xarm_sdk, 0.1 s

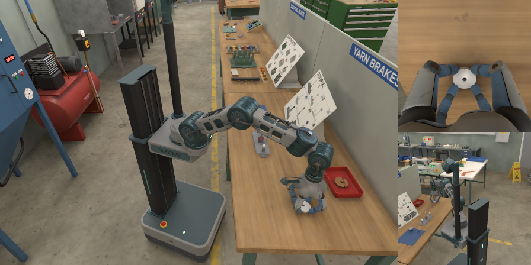R 676 -198 18, 0 0 -100, 41 91 0, 47, tips 0 -32 157, 32 0 157, 0 34 157, -34 0 157. Base. Camera 561 -870 827, -34 72 -61, 92 40 -4
arm.set_servo_cartesian([676.0, -197.7, 18.0, 179.8, 0.1, 155.9])
arm.set_gripper_position(252)
arm.move_thumb(0.0, -32.1, 156.9)
arm.move_index(32.3, 0.0, 156.8)
arm.move_middle(0.0, 34.4, 157.1)
arm.move_ring(-34.3, 0.0, 157.0)
base.move(0.0, 0.0, 0.0)

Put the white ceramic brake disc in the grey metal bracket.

arm.set_servo_cartesian([675.8, -197.2, 33.1, 179.8, 0.1, 155.9])
arm.set_gripper_position(172)
arm.move_thumb(0.0, -22.1, 153.2)
arm.move_index(18.2, 0.0, 151.2)
arm.move_middle(0.0, 18.7, 151.4)
arm.move_ring(-20.2, 0.0, 151.7)
